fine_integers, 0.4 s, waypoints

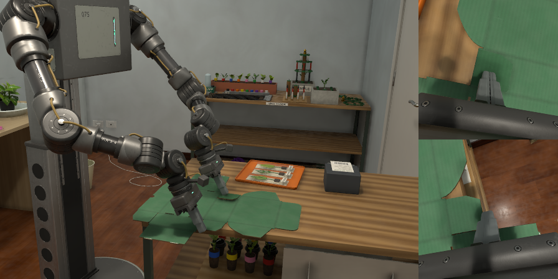R 620 -169 777, 46 8 -88, 18 -98 1, 0. L 572 97 782, 47 9 -88, 20 -98 0, 0. Base. Camera 1111 -1115 1350, -43 86 -28, 89 45 2
62003,-16945,77711,-30018,-2764,-7473,0,57159,9651,78208,-29848,-2941,-7573,0,0,0,0

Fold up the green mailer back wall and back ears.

61732,-14913,81345,-29922,-2815,-7417,31,56989,9540,77403,-29935,-2871,-7391,500,-3,0,7
